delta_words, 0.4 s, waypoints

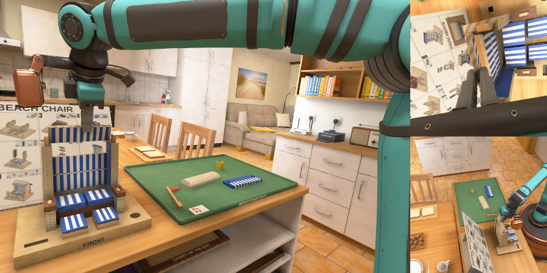R -283 98 534, -20 93 31, 56 37 -74, 7. Base. Camera 1136, 2 18 98, 100 -9 0

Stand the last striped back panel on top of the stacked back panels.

R down 7 close 7
